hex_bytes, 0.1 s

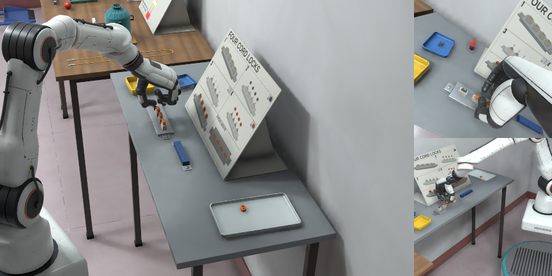R -137 1033 1763, -2 100 6, 96 1 27, 2, tips 24 50 155, 25 84 157, 9 62 105, -14 57 94, -31 55 85. Base. Camera 1077, 1 55 84, 100 -1 0

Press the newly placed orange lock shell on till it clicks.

7FF800821800800800FCA800800800800800800800800800800800800800800800800800800
